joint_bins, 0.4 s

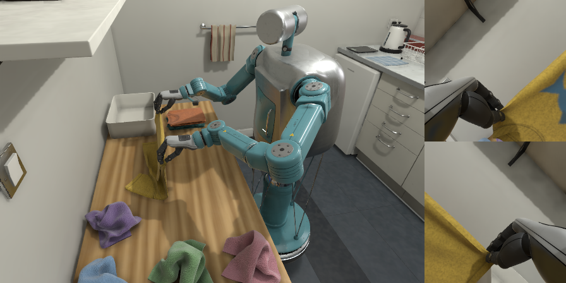R joints 34 28 -31 119 -6 -67 42, 597 -186 186, 57 0 -82, 82 0 57, 0, tips 15 38 125, 22 51 126, 6 50 125. L joints 81 51 -91 119 -1 -67 91, 598 196 186, 58 -1 -82, -82 0 -58, 0, tips 15 -37 125, 22 -52 126, 3 -51 126. Torso joints 275. Base. Camera 584 962 772, -18 -81 -56, -98 21 0

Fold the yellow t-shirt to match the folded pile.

99 133 127 143 109 136 138 0 128 128 128 128 128 128 128 128 128 113 134 117 143 103 117 143 0 128 128 128 128 128 128 128 128 128 128 128 128 128
